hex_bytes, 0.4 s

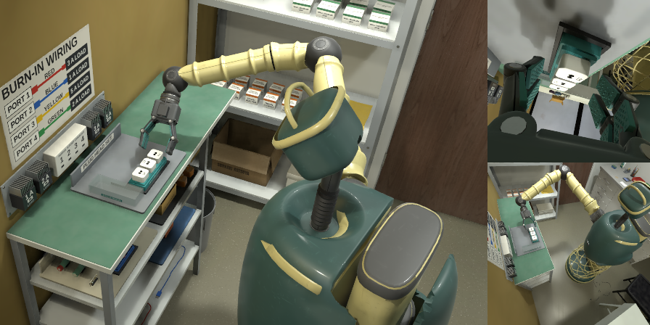R -175 1126 1428, -19 67 -72, 97 1 -25, 76. Base. Camera 1203, 6 63 77, 100 -9 0

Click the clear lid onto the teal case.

7197A7847648A9160A523800800800
